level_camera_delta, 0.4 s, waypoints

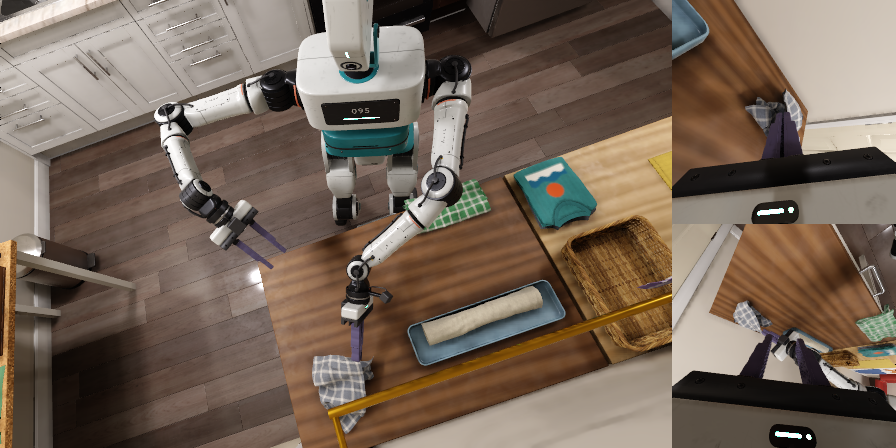R -298 919 252, 59 67 -45, 60 0 80, 44. L -93 1079 -3, -8 50 -86, -30 -84 -45, 2. Base. Camera 1976, -13 93 34, 99 14 0

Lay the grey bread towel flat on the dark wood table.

R511480504495481493503 L531351552498527521498 B500500500
